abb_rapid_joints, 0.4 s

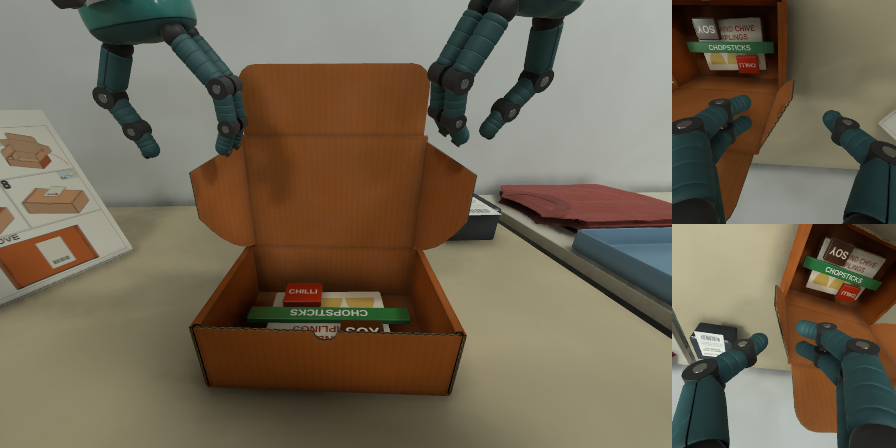R joints 100 65 -71 113 88 -80 -37, 484 -134 257, 29 11 -95, -32 95 1, 27, tips 0 -25 145, 12 20 147, -12 19 147. L joints 119 65 -100 105 107 -66 -35, 492 153 240, 14 -11 -98, 8 99 -10, 70, tips 0 47 144, 12 -40 147, -12 -41 147. Torso joints 470. Base. Head 0 24. Camera 200 0 275, 91 0 -41, 0 -100 0
T_ROB_R: MoveAbsJ [99.6,64.9,-70.7,113.5,88.2,-79.8,-36.9], vmax, fine, tool0;
T_ROB_R: g_MoveTo 26.7;
T_ROB_R: Set_thumb [0.0,-24.5,144.7];
T_ROB_R: Set_index [11.5,19.7,146.6];
T_ROB_R: Set_middle [-11.5,18.9,146.5];
T_ROB_L: MoveAbsJ [118.7,65.1,-100.1,104.5,107.1,-65.7,-34.7], vmax, fine, tool0;
T_ROB_L: g_MoveTo 70.5;
T_ROB_L: Set_thumb [0.0,47.4,144.0];
T_ROB_L: Set_index [11.5,-39.8,147.2];
T_ROB_L: Set_middle [-11.5,-40.6,147.3];
Set_torso [470.0];
Set_base [0.0,0.0,0.0];
Set_head [0.1,24.0];

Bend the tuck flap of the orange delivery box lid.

T_ROB_R: MoveAbsJ [91.8,74.8,-60.2,107.0,103.8,-68.4,-90.6], vmax, fine, tool0;
T_ROB_R: g_MoveTo 24.0;
T_ROB_R: Set_thumb [0.0,-21.3,145.7];
T_ROB_R: Set_index [11.5,20.1,146.6];
T_ROB_R: Set_middle [-11.5,19.5,146.3];
T_ROB_L: MoveAbsJ [107.4,67.9,-97.8,84.8,132.4,-69.0,-35.6], vmax, fine, tool0;
T_ROB_L: g_MoveTo 77.2;
T_ROB_L: Set_thumb [0.0,47.8,145.7];
T_ROB_L: Set_index [11.5,-46.2,146.9];
T_ROB_L: Set_middle [-11.5,-46.6,146.9];
